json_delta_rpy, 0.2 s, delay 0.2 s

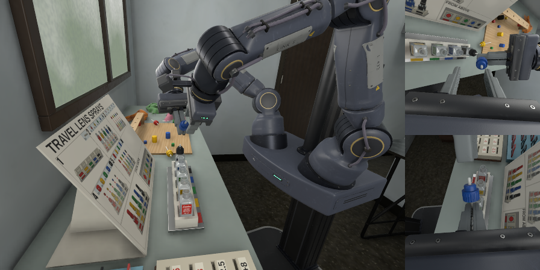R 500 -49 190, -1 70 -72, 100 1 -1, 2. L 502 27 243, 0 -65 -76, -14 -75 65, 43. Base. Camera 678 508 410, -38 -85 -37, -92 39 6

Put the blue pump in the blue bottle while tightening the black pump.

{"right": {"position": {"x": -0.6, "y": 1.4, "z": 0.3}, "grip": 0.00}, "left": {"position": {"x": 0.0, "y": 1.0, "z": -0.3}, "rotation": {"roll": -0.4, "pitch": 0.1, "yaw": 0.3}}}
